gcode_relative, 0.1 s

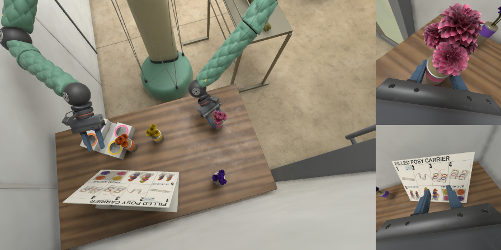R 970 -151 321, 81 8 -57, 10 -99 0, 39. L 842 363 79, 68 44 -58, 54 -84 0, 53. Base. Camera 1168 248 1059, -32 -4 -95, 9 99 -7

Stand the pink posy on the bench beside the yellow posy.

T2 G91 G1 X0.3 Y-0.1 Z2.8 A0.0 B0.0 C0.0 S43.7
